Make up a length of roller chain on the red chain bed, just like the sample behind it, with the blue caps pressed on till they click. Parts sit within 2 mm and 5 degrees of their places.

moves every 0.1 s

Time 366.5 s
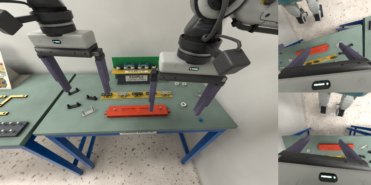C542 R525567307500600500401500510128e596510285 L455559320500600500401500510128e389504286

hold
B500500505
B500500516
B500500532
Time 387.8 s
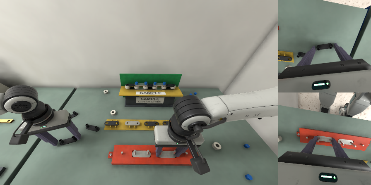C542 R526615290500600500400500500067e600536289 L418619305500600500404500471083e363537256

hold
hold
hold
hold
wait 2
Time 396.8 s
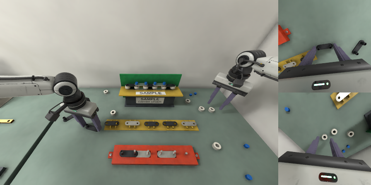C542 R603610349500600500430500571048e616536275 L439620321500600500403500525076e377531284

hold
hold
L500500500501500500474
hold
hold
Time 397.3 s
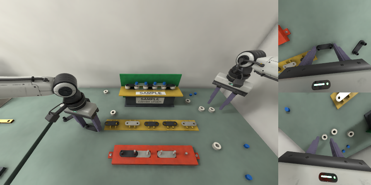C542 R603610349500600500430500571048e616537275 L440620320500600501403500525076e377531284

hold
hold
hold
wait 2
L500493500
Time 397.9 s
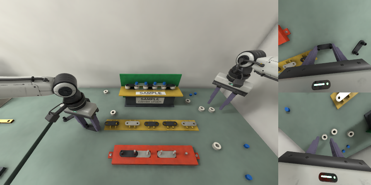C542 R603610349500600500430500571048e616537275 L439620321500600501403500525063e377531284

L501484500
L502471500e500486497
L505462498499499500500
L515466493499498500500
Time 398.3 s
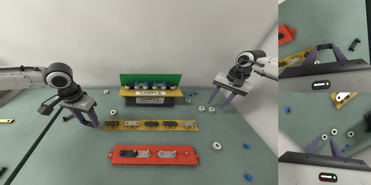C542 R603610349500600500430500571048e616537275 L441608320500600501403500524063e377527283

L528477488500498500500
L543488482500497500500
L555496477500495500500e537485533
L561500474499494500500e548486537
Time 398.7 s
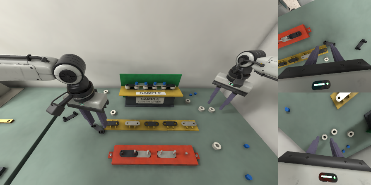C542 R603610349500600500430500571048e616537275 L458602313499600501402499519050e387521293

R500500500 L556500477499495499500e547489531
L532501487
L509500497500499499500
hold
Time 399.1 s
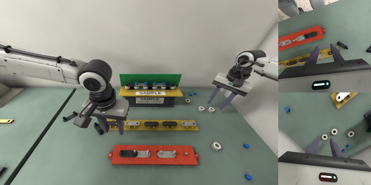C542 R603610349500600500430500571048e616537275 L473602307499600500401499514050e400518301

hold
hold
L496500502499503500534
L490501505499507500500
